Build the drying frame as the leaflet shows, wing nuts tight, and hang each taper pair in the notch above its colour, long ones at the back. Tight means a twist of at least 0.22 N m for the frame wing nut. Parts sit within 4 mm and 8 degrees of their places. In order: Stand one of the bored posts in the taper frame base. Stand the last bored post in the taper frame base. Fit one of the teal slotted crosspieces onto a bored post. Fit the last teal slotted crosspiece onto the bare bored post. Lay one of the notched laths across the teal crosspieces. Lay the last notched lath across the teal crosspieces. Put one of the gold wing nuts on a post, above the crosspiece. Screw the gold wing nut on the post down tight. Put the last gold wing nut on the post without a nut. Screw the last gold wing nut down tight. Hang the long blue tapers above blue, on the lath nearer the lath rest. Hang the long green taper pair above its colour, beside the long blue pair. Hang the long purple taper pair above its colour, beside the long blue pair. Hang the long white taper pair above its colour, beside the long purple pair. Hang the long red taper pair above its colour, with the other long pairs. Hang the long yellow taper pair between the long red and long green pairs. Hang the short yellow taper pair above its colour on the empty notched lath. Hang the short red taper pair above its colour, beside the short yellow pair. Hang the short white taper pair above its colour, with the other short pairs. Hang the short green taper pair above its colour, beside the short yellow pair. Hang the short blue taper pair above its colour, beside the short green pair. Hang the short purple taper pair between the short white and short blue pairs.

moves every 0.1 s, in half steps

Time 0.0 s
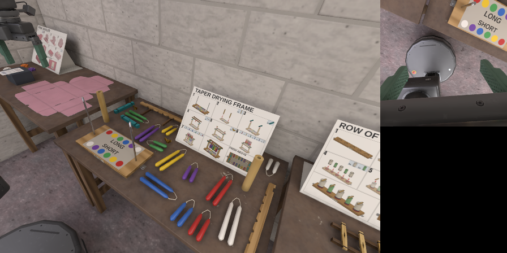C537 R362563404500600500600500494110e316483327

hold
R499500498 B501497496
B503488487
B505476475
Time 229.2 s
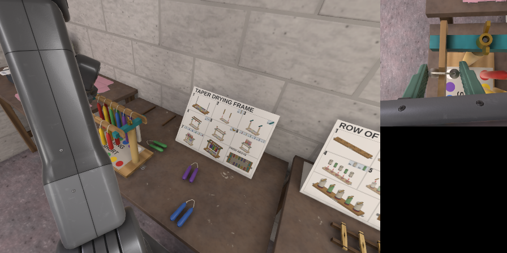C537 R386612409450585518544507590047e439503330

R503526496500500500509
R501512497
hold
hold
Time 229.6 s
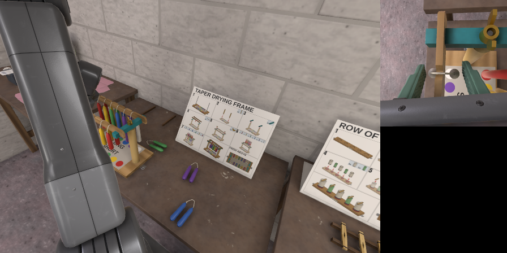C537 R386616409450585518544507590056e438504331

hold
hold
R502476499
R502452499
R501430497
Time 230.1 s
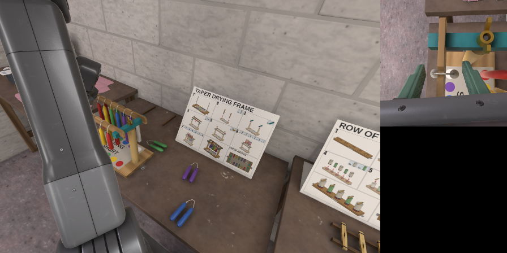C537 R386612409450585518544507590056e440502329

R502420499
R509426504
R521442514499500498500
R543454529
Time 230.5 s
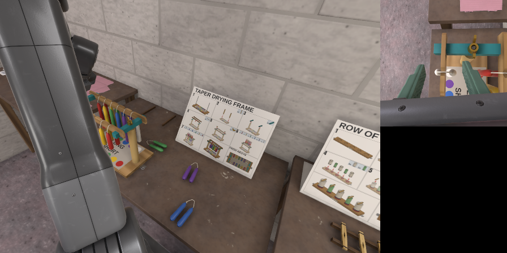C537 R388595410451585517544507590056e444498324

R565460545501500497500
R585476556500500496500
R597494561499500494503
R601502561499502494500
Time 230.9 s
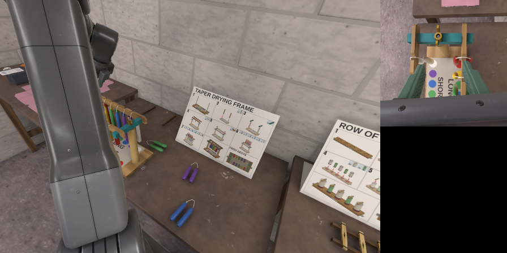C537 R403590421453586517544506589056e450499329

R604502558499502494500
R608504549499500494500
R610512540498500492500
R605532530500502491500
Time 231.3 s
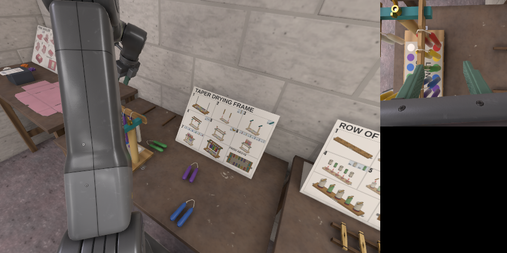C537 R429592434458589516545505589059e458504338

R597556520500502491500
R587574505500502491500
R578586492500500491500
R569592476500500491500
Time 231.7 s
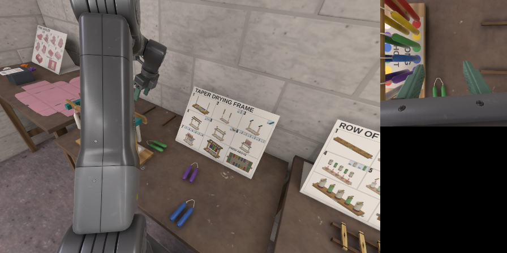C537 R449608436464592516546503589059e464508345

R564592463498502492500
R554592448498502492500
R545592440500500491500
R534590436501500493500
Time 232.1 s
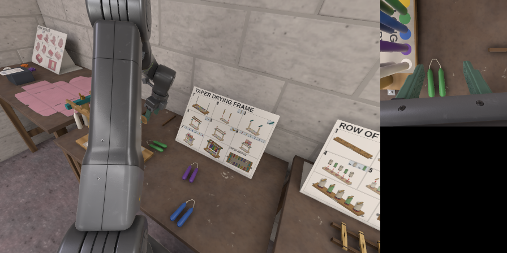C537 R461629426469594515546501589059e468511348

R527588436499500494500
R516588453499500494500
R503582476
R495566491
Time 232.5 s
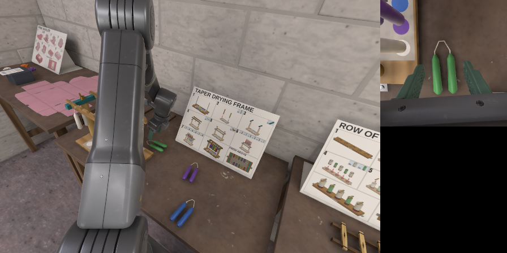C537 R464646417472595514547500589059e468517354

R496544497
R497520499
R499504498
hold
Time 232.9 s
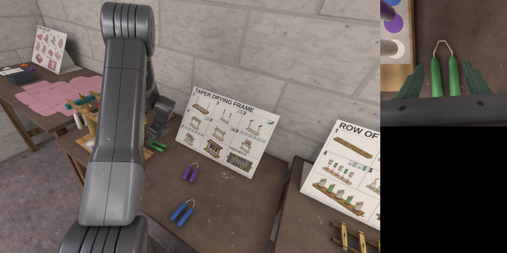C537 R464655416473595514547500589059e467521358

hold
R497516499
R494534501
R494534501
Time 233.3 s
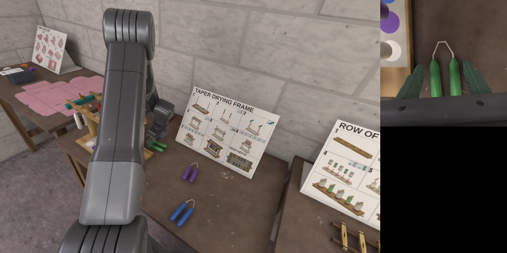C537 R463659417473595514546500589059e467524360

R498522501
R499512498
hold
R499498498500500500486
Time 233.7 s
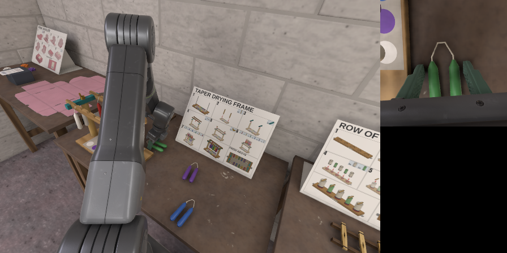C537 R463662417473595514547500589059e467526362

hold
hold
hold
hold
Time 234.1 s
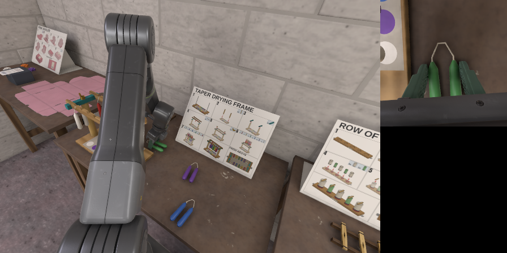C537 R462662417473595514547500588047e466526362

hold
hold
R501498497500500500497
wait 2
R504476498
R506450499501500502500
R507422510503502505500
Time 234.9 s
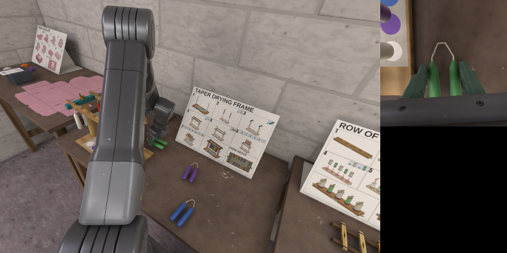C537 R463655417472595515547500588047e467522359

R505402522505502509500
R504386532506502511500
R504382537507502512500
R499380537508502514500
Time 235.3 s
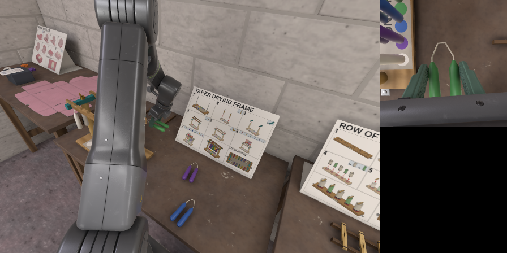C537 R464633424466592519548500588047e471512349

R492378532509502516500
R481376519510502519500
R471376504510502519500
R466378491509502518500
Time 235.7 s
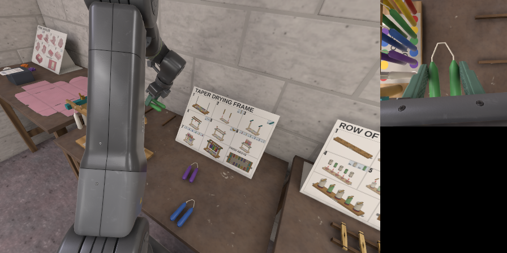C537 R459603429453584527550500587047e472502338

R462384480509502516500
R454400466509502518500
R444418451509502518500
R430444433511502517500
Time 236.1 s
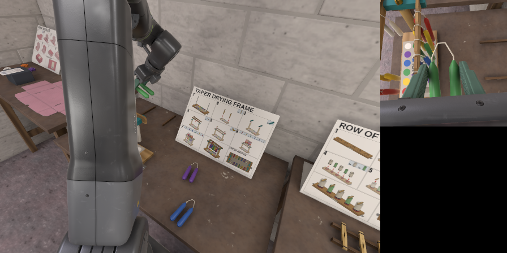C537 R448583420444575534552500586047e471493321

R421464420511502517500
R418480410509502518500
R418492408509502516500
R424512409508500514500
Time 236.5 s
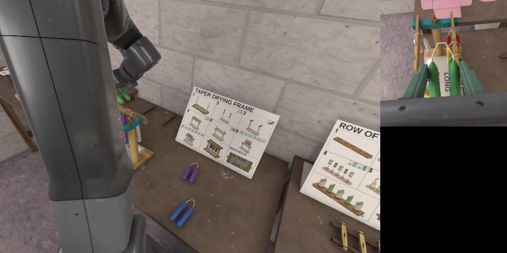C537 R429580401436565541553500585047e468486303

R432532416507500512500
R454548432505500509500
R477556449503500505500
R504558466502500504500
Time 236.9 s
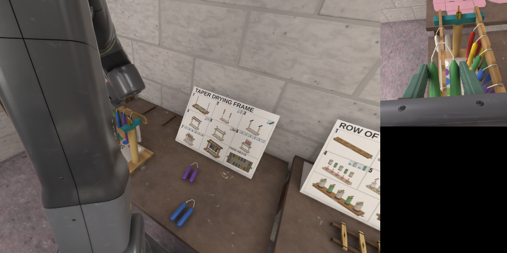C537 R420591387432560543554500584047e467485298

R522556477
R527544483
R525532482496498497500
R524512480492498489500
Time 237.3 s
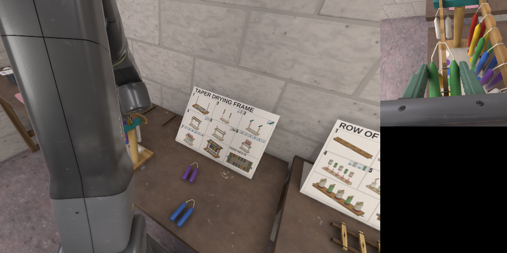C537 R426600383433561542553501585047e468487304

R525498482486500478500
R525486484482500471500
R527482483481500469500
R529484482481500469500
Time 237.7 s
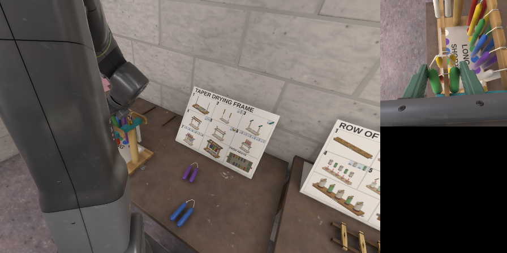C537 R431597380447579532553501585047e467485295

R529484482484502470500
R519476490490502481500
R505462497495500491500
R493454504
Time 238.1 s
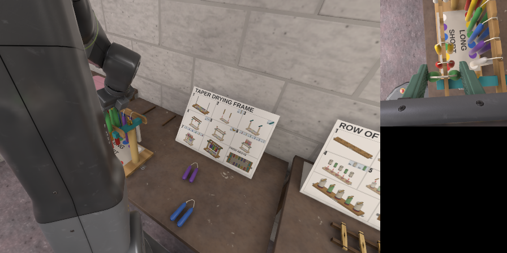C537 R434590378458587527554500584047e467484289

R483454511
R460472524
R439490538
R425500547
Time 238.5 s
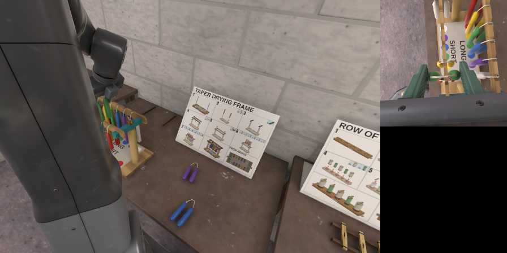C537 R424585385458587526554500584047e465484291

R424502548
R439500538
R459500525
R482498512
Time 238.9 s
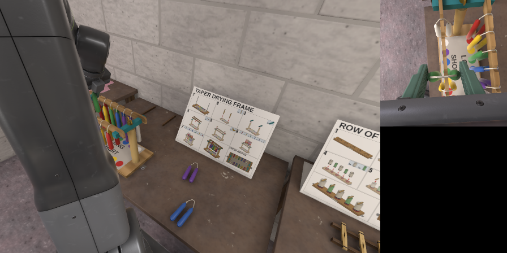C537 R412586392458587526553500585047e459486300

R495498503
hold
hold
R502516499
R504536498502500499500
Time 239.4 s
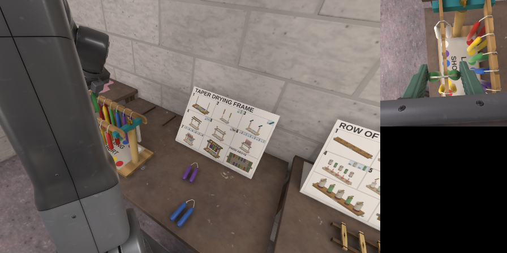C537 R411586393458587527553500585047e458487301

R504560498
R502576499
R502584499
R502582499
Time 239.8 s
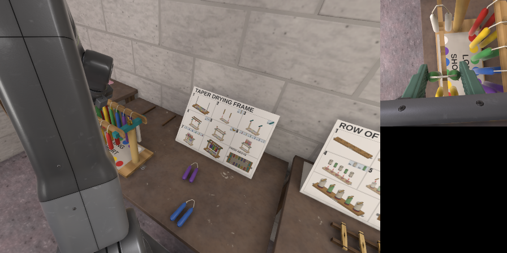C537 R411601393458587527553499585047e454490310

R502570499
R503554496
R503536496
R502522499500500500509
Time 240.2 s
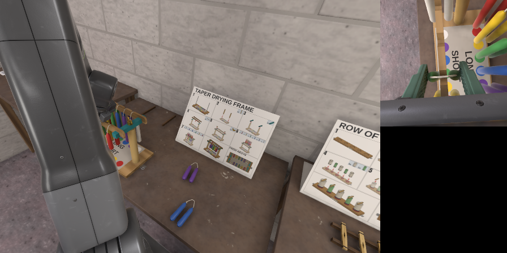C537 R412616393458587527553499585047e450494318

R502510499
hold
hold
hold
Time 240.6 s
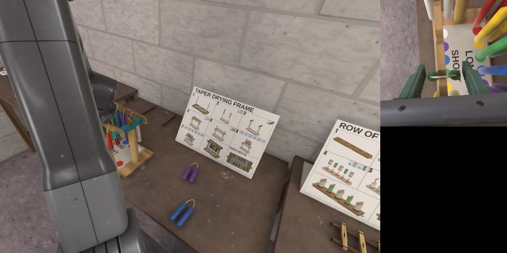C537 R412618393458587527554499584056e450494319

hold
hold
hold
hold
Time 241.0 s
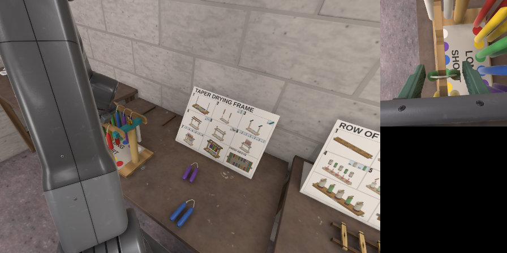C537 R412618393458587527554499584056e449494319

R501476497
R501450497
R509428495499504498500
R524420489498510496500
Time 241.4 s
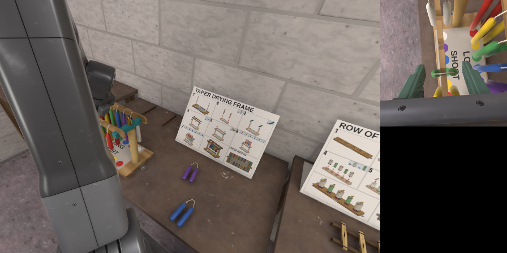C537 R413606392460587527555499583056e453491312

R552424474493522490500
R579438462487536484500
R598458454481546481500
R608478448475554479500
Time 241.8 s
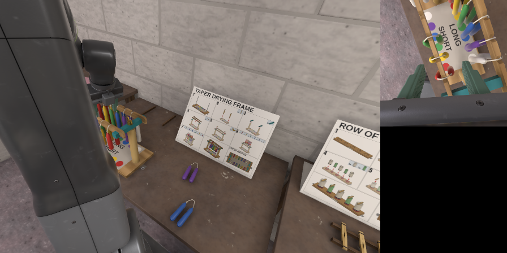C537 R431594383478594526577500564056e461485296

R616492442473556480500
R619502438473554483500
R618516436472550486500
R614532438472548490500
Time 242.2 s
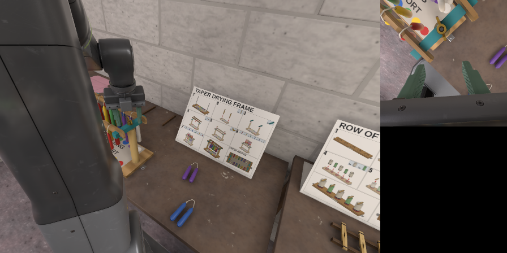C537 R456596370496599511596500529056e466484289

R606552440474546494500
R597568443473544496500
R590578447474542498500
R588580448475542500500
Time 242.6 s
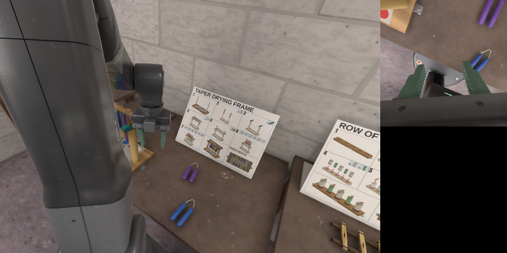C537 R477610358498600492600501496056e468485297

R586580449474542503500
R586580449474542507500
R585582447474542507500
R583580448477542508500
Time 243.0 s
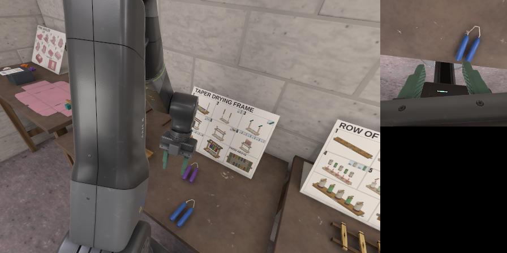C537 R496628347488596475593502464056e477491317

R580578450477542508500
R575578453479538507500
R553580463484528504500
R527580470490516503500
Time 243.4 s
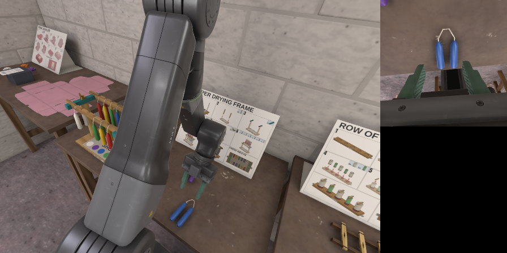C537 R509645338475591466581500441056e496504335

R507566480496508500500
R498548488
R494524494
R496506497
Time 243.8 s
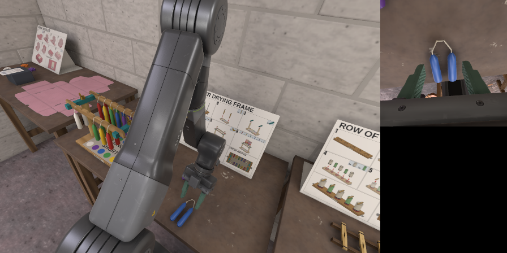C537 R509654336475590466580500440056e501512343

R499500498
hold
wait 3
R497500499
hold
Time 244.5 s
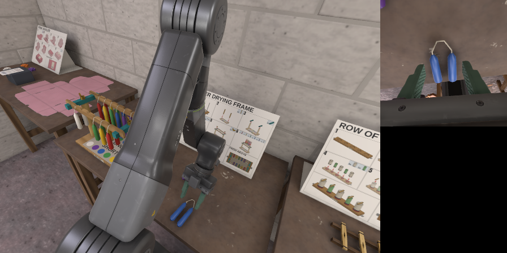C537 R509654336475591466580500440056e501512343

hold
R499498498
hold
R498508496
R496528493
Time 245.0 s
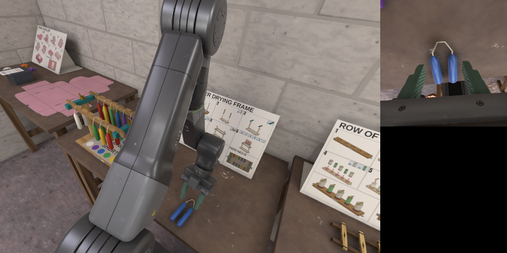C537 R509656336475591466580500440056e501513344

R494536494
R494530494
R497518495
hold
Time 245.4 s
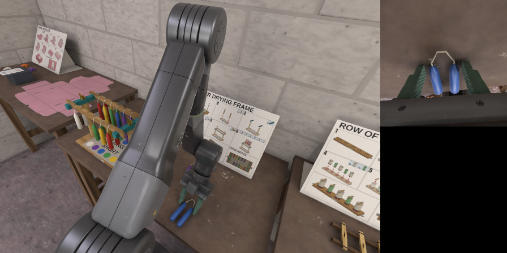C537 R508662335475591466580500440056e503518349

hold
R499500498500500500489
hold
hold
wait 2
